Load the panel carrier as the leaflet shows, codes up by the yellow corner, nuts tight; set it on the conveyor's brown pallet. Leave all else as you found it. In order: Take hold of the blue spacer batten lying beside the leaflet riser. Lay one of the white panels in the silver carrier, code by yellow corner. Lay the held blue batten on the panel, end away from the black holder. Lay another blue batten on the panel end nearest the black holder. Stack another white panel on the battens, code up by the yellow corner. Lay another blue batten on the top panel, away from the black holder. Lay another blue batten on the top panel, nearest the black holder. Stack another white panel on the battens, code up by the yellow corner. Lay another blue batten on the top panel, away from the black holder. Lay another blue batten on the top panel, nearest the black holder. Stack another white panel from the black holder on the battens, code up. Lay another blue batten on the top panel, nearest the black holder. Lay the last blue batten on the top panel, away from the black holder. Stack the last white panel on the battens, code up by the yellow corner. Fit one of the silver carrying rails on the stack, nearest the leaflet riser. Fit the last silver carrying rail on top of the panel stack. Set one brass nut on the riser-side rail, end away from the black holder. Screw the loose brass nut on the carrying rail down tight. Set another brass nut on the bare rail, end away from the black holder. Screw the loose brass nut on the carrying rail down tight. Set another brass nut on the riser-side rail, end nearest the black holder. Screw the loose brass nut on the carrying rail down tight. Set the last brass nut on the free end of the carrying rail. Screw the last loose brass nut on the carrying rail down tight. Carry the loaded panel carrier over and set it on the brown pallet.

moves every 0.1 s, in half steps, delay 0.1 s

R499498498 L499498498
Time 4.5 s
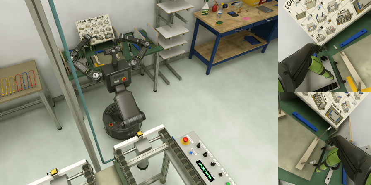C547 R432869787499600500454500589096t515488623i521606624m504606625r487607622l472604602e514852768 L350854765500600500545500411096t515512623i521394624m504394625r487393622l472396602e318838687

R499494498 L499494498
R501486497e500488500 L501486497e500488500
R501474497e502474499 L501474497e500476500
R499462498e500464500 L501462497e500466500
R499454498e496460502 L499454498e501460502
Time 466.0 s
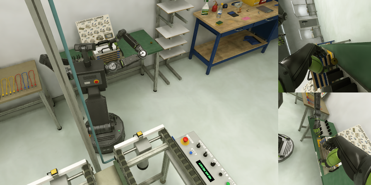C547 R428822710500600500403500524046t515516624i521578625m504578625r487578622l472580609e503810666 L350889725528557577406501533038t515480624i521427626m504427625r487426622l472424609e265813666

L503522514500506500500
L503516512e516512517
L505514511e506520508
L505512511e506518508
L505510511e508514510
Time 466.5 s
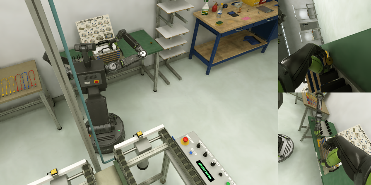C547 R428822710500600500403500524046t515516624i521578625m504578625r487578622l472580609e503810666 L352895730531558576407501537038t515479624i521427626m504427625r487426622l472424609e269815671

L501506508e504510505
Lt499503500
hold
Lt499504501
Lt499498501i500505500m500505500r500505500l500505500
L496498500
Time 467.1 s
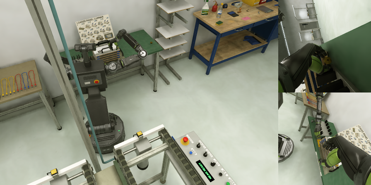C547 R428822710500600500403500524046t515516624i521578625m504578625r487578622l472580609e503810666 L352896731530558576407501537035t516477624i521427626m504427625r487426622l472424609e270817671

Lt499496500i500506500m500505500r500505500l500505500
L497498499t500495500i500506500m500505500r500505500l500505500
L497498499t500495500i500506500m500505500r500505500l500505500
L497498499t500500499i500501500m500505500r500505500l500505500e497504499
L497498499t500501499m500505499r500505500l500505500e494508496
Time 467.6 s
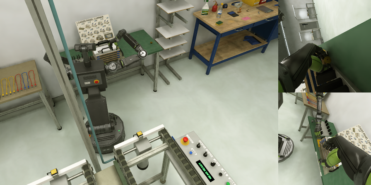C547 R428822710500600500403500524046t515516624i521578625m504578625r487578622l472580609e503810666 L352896731530558576407501537023t515473625i521433626m504435626r487435622l472433609e269817671

Lm500505500r500505500l500505500
Lm500505500r500505500l500505500
Lt500499500i499504499m500499500
Lt500492499i499507498m500500499
Lt500486497i499509498m500501499
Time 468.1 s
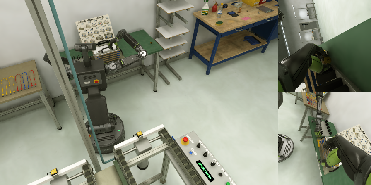C547 R428822710500600500403500524046t515516624i521578625m504578625r487578622l472580609e503809666 L352896731530558576407501537022t515473624i521433626m504439625r487442622l472440609e269818671

Lt501485496i500510498m500503499
Lt501485495i500511497m500505498r500501500l500501500
Lt502485496i500513497m500506498r500502500
Lt501491498i499510498m500504499
hold
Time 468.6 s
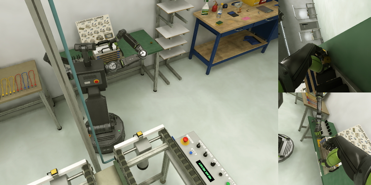C547 R428822710500600500403500524046t515516624i521578625m504578625r487578622l472580609e503809666 L352896731530558576407501537019t515471624i521433626m504440625r487443622l472441609e269817671

Lt501490497
Lt501489497
L497498499
hold
L497498499
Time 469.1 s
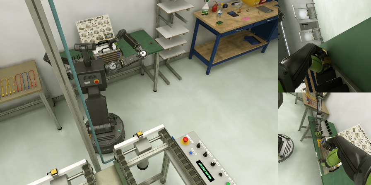C547 R428822710500600500403500524046t515516624i521578625m504578625r487578622l472580609e503809666 L351896732531558576407501537019t515471624i521434626m504440625r487444622l472441609e269817671

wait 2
L497496499
L497492499
L499488498
L499484498i500510497
L499482498
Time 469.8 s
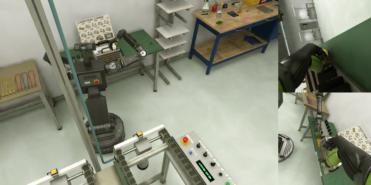C547 R428822710500600500403500524046t515516624i521578625m504578625r487578622l472580609e503809666 L351894732530558576407501537019t515471624i521433626m504441625r487444622l472441609e269816670

L497484497
L497488497
Lt500488497i499510497
Lt501486497i499511497
L499498498t501485496i499512497m501503499
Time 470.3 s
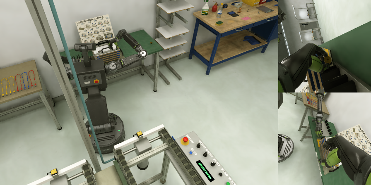C547 R428822710500600500403500524046t515516624i521578625m504578625r487578622l472580609e503809666 L351892731530558576407501537019t515471624i521433626m504441625r487444622l472441609e269814670

L499494498
L498472496
L498446494
L497434493
L497434493
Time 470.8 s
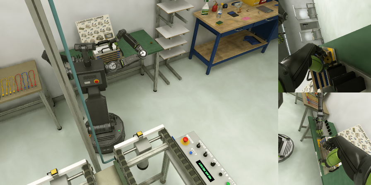C547 R428822710500600500403500524046t515516624i521578625m504578625r487578622l472580609e503809666 L351883731530558576407501537019t515471624i521433626m504440625r487444622l472441609e268806668

L492440508499494503500
L485452526500486504500
L474470547499476509500
L464484565498470512500
L458488571495466513500
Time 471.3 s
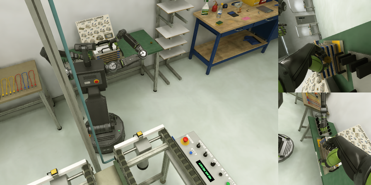C547 R428822710500600500403500524046t515516624i521578625m504578625r487578622l472580609e503809666 L345873741514560579402495521019t515471624i521433626m504440625r487444622l472441609e270798667

L455488570493462514500
L453486565488460513500
L456488555484460513500
L463484541485464511500e580436521
L468486528486470508500e544472512
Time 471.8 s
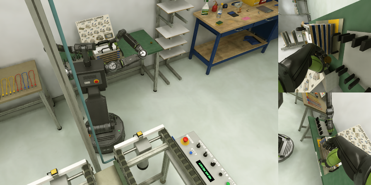C547 R428822710500600500403500524046t515516624i521578625m504578625r487578622l472580609e503810666 L332871757480569569402483488019t515471624i521433626m504440625r487444622l472441609e284786672

L472488520483474507500e503510507
L473488513476474504500e484532509
L476486505468470502500e489534511
L486482493463472500500e495536515
L499478481459476495500e504526516
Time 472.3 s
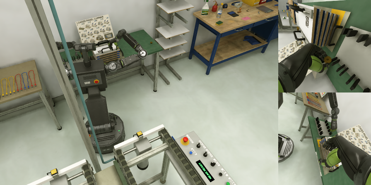C547 R428822710500600500403500524046t515516624i521578625m504578625r487578622l472580609e503810666 L326868759462582543409474469019t515471624i521433626m504440625r487444622l472441609e283793675

L509476470456482492500e514518518
L520472464455488490500e520512518
L527466456455494486500e522508517
L534460451456498483500e524506516
L535452449457504481500e521508515
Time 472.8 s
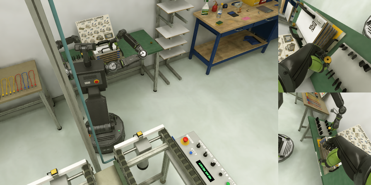C547 R428822710500600500403500524046t515516624i521578625m504578625r487578622l472580609e503810666 L332861748469595501409471472019t515471624i521433626m504440625r487444622l472441609e287795679

L537448448459508478500e521510515
L535444449460512477500e521510515
L533442450464516476500e517524519
L528442454469516476500e513534521
L522448459471514477500e514530518
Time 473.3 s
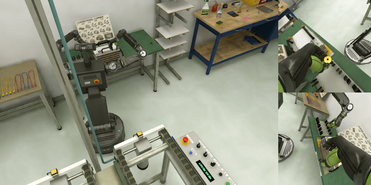C547 R428822710500600500403500524046t515516624i521578625m504578625r487578622l472580609e503810666 L343846734488595470401485492019t515471624i521433626m504440625r487444622l472441609e291800682

L513464473481510484500
L504486488
L500496496
hold
hold
B505500494
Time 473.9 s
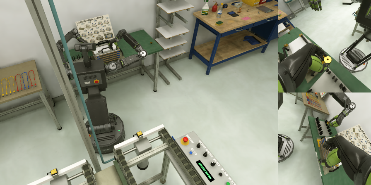C547 R428822710500600500403500524046t515516624i521578625m504578625r487578622l472580609e503810666 L345841730493592463400491497019t515471624i521433626m504440625r487444622l472441609e292802683

B516500481
B529499465
L499504507498500501500 B539498454
B545497447
B547497445
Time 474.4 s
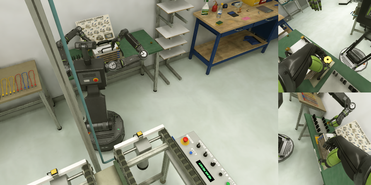C547 R436822716500600501406500535046t515516624i521578625m504578625r487578622l472580609e507810665 L356841746489592464401491508019t515471624i521433626m504440625r487444622l472441609e301802711

B544497448
L499494492 B537498455
B526499468
B514499483
Lt503485495m500504498
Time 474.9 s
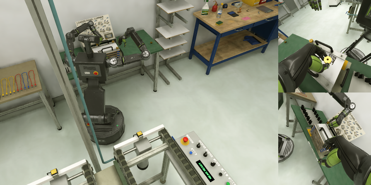C547 R451822727500600500413500549046t515516624i521578625m504578625r487578622l472580609e511810663 L376841769482592465404491525019t515471624i521433626m504440625r487444622l472441609e313802738

hold
hold
hold
hold
L499500503
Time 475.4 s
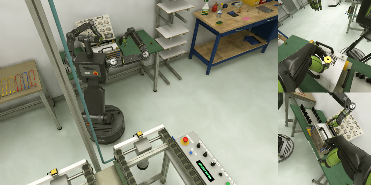C547 R451822726500600500413500550046t515516624i521578625m504578625r487578622l472580609e511810663 L376841768483592466404491525018t516470624i521433626m504441625r487444622l472441609e314802738

hold
Lt501485496i500513496m500503499
hold
hold
L497510497
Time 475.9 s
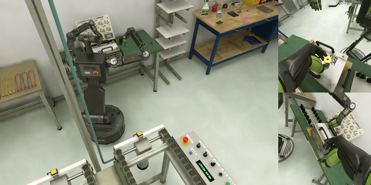C547 R451822726500600500413500550046t515516624i521578625m504578625r487578622l472580609e511810663 L376841769483592466404491525018t515471624i522434626m504441625r487444622l472441609e313802738

L494530496500498500500
L494544496
L494552496
L497548497
L499542498e499518503
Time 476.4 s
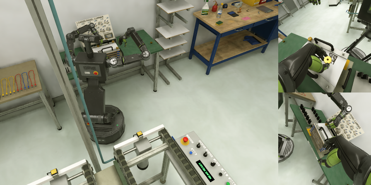C547 R451822726500600500413500550046t515516624i521578625m504578625r487578622l472580609e511810663 L376852768483592466403491524018t515471624i522434626m504441625r487444622l472441609e310808739

L499526498e500508500
hold
hold
hold
hold
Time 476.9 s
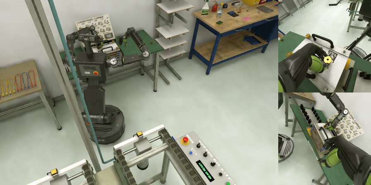C547 R451822726500600500413500550046t515516624i521578625m504578625r487578622l472580609e511810663 L376856768483592466403491524018t515471624i522434626m504441625r487444622l472441609e310809739

L497506499
L497514499
L497514499
L497510497
L498508496
hold
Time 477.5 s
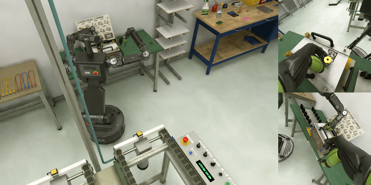C547 R451822726500600500413500550046t515516624i521578625m504578625r487578622l472580609e511810663 L376860768483592466403491524018t515471624i522434626m504441625r487444622l472441609e310811739

L497500499
hold
hold
Lt503484496i499511497
Lt503488497i499509498m500502499
Lt501496499i500503499m500501500
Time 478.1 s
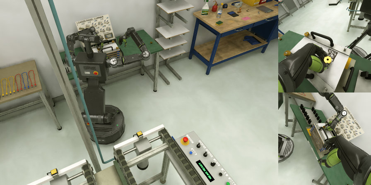C547 R451822726500600500413500550046t515516624i521578625m504578625r487578622l472580609e511810663 L376860768483592466403491524018t515471624i522434626m504441625r487444622l472441609e310811739

Lt499501500i500499500m500499500r500499500l500499500
Lt499503500i500497500m500497500r500496500l500496500
Lt499505500i500495500m500495500r500494500l500494500
Lt500514500i499488499m500483500r499479500l500484501
Lt500511500i499491499r500479500
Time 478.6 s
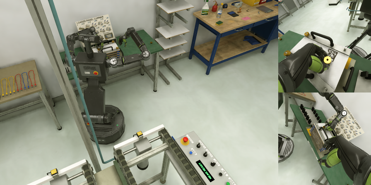C547 R451822726500600500413500550046t515516624i521578625m504578625r487578622l472580609e511810663 L376860768483592466403491524028t514475624i522429626m504436625r488440621l472436609e310811739

Lt501506500i499495499r501481499l500488500
Lr501485499l501493499
Li500501500r500489499
Lr500493500
hold
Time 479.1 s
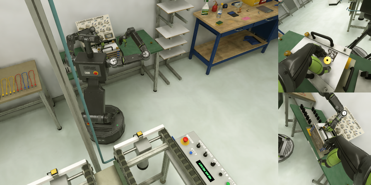C547 R451822726500600500413500550046t515516624i521578625m504578625r487578622l472580609e511810663 L376860768483592466403491524046t515484624i521422625m504422625r488415620l473420609e310811739

L498500496502500499500r499498501
L498500494509502496500r499499501
L495498493518502491500r499500502
L494498492523502488500r499502502
L494496492523502488500r499505501
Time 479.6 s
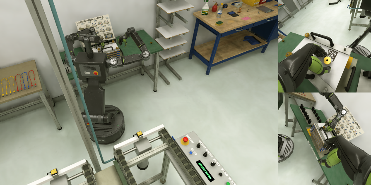C547 R451822726500600500413500550046t515516624i521578625m504578625r487578622l472580609e511810663 L376860768487596474403494524046t515484624i521423625m504422625r488414621l473420609e303810738

L495496493523502488500r500507500e459490484
L495496493523500488500e462492486
L495498493523500488500e458496483
L495498493521502487500e463500485
L496498495514502492500r500501500
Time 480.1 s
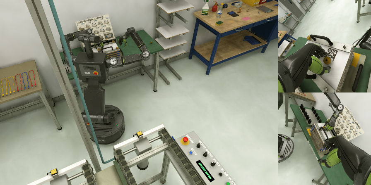C547 R451822726500600500413500550046t515516624i521578625m504578625r487578622l472580609e511810663 L375860767498600496403499524046t515484624i521423625m504422625r487421622l473420609e292809734

L497498497
hold
hold
L497502497t500497500i500501500m500501500r500501500l500501500
L497508497t500492499i500504500m500502500
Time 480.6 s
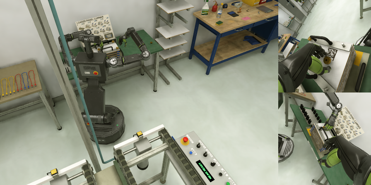C547 R451822726500600500413500550046t515516624i521578625m504578625r487578622l472580609e511810663 L375860767500600500403500525046t515484624i521423625m504422625r487422622l473420609e291809733

L494510496t500497500i500502500m500501500
L494508496t500502500i500499500
L497506497i500498500
hold
Lt500503500
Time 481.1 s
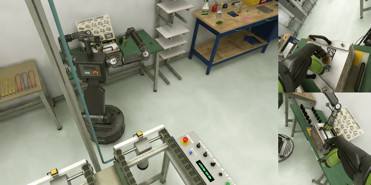C547 R451822726500600500413500550046t515516624i521578625m504578625r487578622l472580609e511810663 L375862767500600500403500525042t515481624i521425625m504424625r487423622l473421609e291810733

Lt500503500
Lt500497500i500504500m500505500r500505500l500505500
L497500497
L497496497m500505500r500505500l500505500
Lt500496500i500504500m500505500r500506500l500505500
L497496499i500504500m500505500r500505500l500505500
Lt500497500i500504500m500505500r500506500l500505500
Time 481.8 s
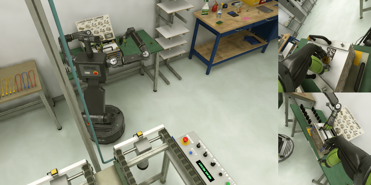C547 R451822726500600500413500550046t515516624i521578625m504578625r487578622l472580609e511810663 L375862767500600500403500525032t515478624i521430625m504431625r487431622l473428609e291809733

Lt500497500i500504500m500505500r500506500l500505500
Lt500496500i500504500m500505500r500506500l500505500
Li500504500m500505500r500506500l500505500
Lt500499500i500499500m500505500r500506500l500505500
Lt500498500i500501500m500500499r500502500
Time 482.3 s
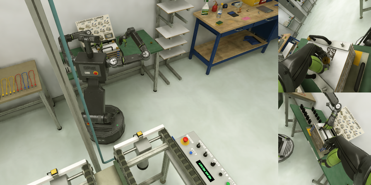C547 R451822726500600500413500550046t515516624i521578625m504578625r487578622l472580609e511810663 L375862767500600500403500525023t515474624i521434626m504438626r487440622l472436609e291809733

Lt500493498i500503499m500500499
Lt500491498i500504499
Lt500494499
Lt500494499i500504499m500503499
hold
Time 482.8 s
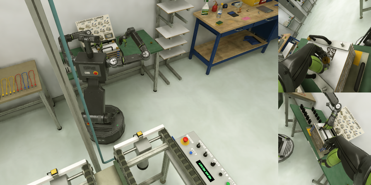C547 R451822726500600500413500550046t515516624i521578625m504578625r487578622l472580609e511810663 L375862767500600500403500525022t515473624i521434625m504437625r487441622l472438609e291809733

Lt501493498i499505499m500504499r500501500l500502500
L497492497500498500500t501492498i499506499
L497472499500494500500
L496450500500486500500
L492444501500470500500t500491498e484462483
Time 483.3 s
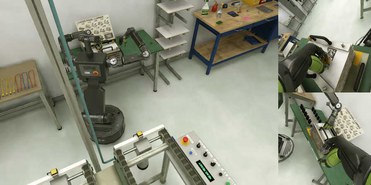C547 R451822726500600500413500550046t515516624i521578625m504578625r487578622l472580609e511810663 L375858767500600500402500521021t515473624i521435626m503438625r487442622l472440609e290807732

L487452505500454500500e474456474
L485460506499444498500t501490498i500507498e473454470
L485466506499440498500t501489498
L486466508500438500500
L486466508500438500500
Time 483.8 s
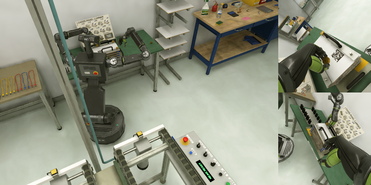C547 R451822726500600500413500550046t515516624i521578625m504578625r487578622l472580609e511810663 L372847769500600499403500474021t515473624i521435626m503438625r487442622l472440609e284794724

L487468505502438499500m501504499e500438468
L485470506502438499500e508434466
L486476508499438498500e518438471
L488484507499438498500
L488490507500438500500
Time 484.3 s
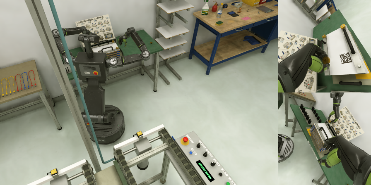C547 R451822726500600500413500550046t515516624i521578625m504578625r487578622l472580609e511810663 L368840772501600500433500425021t515473624i521435626m504438626r487442622l472440609e286778716

L486494508500438500500e529470492
L486496508500436500500e532478498
L485498506500438500500e535484505
L485498506500438500500e534488510
L486498508499438498500e543486510
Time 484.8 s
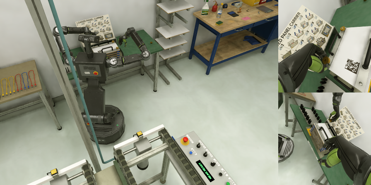C547 R451822726500600500413500550046t515516624i521578625m504578625r487578622l472580609e511810664 L365840774500600500486500401021t515473624i521435625m504438626r487442622l472440609e295772716

L486500508499438498500e552482507
L488502507500438500500
L487504505500438500500
L485508506500438500500e545510525
L484512509500438500500e542518528
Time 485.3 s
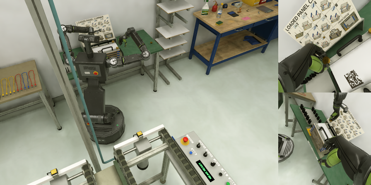C547 R451822726500600500413500550046t515516624i521578625m504578625r487578622l472580609e511810664 L362841777501600500543500410021t515473624i521435625m504438626r487442622l472440609e308769719

L484514509500440500500e549514523
L486512508500440500500e544522527
L487512505500440500500e529542538
L485516506500440500500e525548539
L484520509498442501500
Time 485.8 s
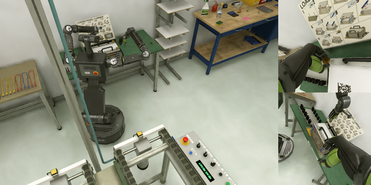C547 R451822726500600500413500550046t515516624i521578625m504578625r487578622l472580609e511810664 L358845779501600500586500448021t515473624i521435625m504438626r487442622l472440609e317778727

L489528505500458500500
L492534501500474500500
L496522500500488500500
L497506499500496500500
hold
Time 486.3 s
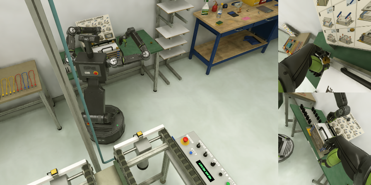C547 R451822726500600500413500550046t515516624i521578625m504578625r487578622l472580609e511810663 L357852781500600500597500475021t515473624i521435625m504438626r487442622l472440609e321783731

hold
L499502498
L501506497499500498500
L503508497
L502506495
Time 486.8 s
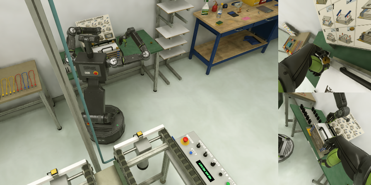C547 R451822726500600500413500550046t515516624i521578625m504578625r487578622l472580609e511810663 L357853781501600500597499475021t515473624i521435625m504438626r487442622l472440609e321784731

L500504496
hold
L497498499499500498500
hold
hold
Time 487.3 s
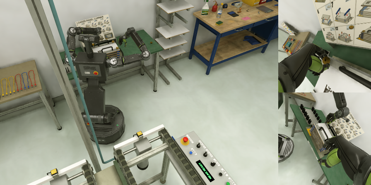C547 R451822726500600500413500550046t515516624i521578625m504578625r487578622l472580609e511810663 L358854781501600499597498475021t515473624i521435625m504438626r487442622l472440609e321784732

L497502497501500497500
L495506498502500495500
L494506500
L494502502
L496500500
